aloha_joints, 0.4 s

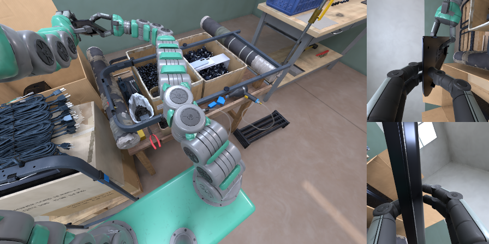R joints -12 26 18 5 97 30 -71, 923 -81 1144, 38 89 23, 38 -38 84, 0, tips 0 -20 142, 12 -4 143, -12 -4 143. L joints -17 4 -2 29 4 -10 0, 754 -7 1215, 95 -27 -16, -15 6 -99, 0, tips 0 7 144, 12 -7 146, -12 -6 146. Camera 10 -37 1478, 46 -29 -84, -53 -85 0
[-0.304, 0.064, -0.038, 0.512, 0.066, -0.169, 0.008, 0.00, 0.000, 0.007, 0.144, 0.012, -0.007, 0.146, -0.012, -0.006, 0.146, -0.216, 0.459, 0.307, 0.084, 1.696, 0.526, -1.232, 0.00, 0.000, -0.020, 0.142, 0.012, -0.004, 0.143, -0.012, -0.004, 0.143]

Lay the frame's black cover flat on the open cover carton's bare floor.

[-0.305, 0.063, -0.038, 0.513, 0.065, -0.171, 0.008, 0.00, 0.000, -0.029, 0.117, 0.012, 0.023, 0.128, -0.012, 0.026, 0.126, -0.225, 0.458, 0.315, 0.088, 1.692, 0.528, -1.246, 0.08, 0.000, -0.027, 0.143, 0.012, 0.005, 0.144, -0.012, 0.005, 0.143]
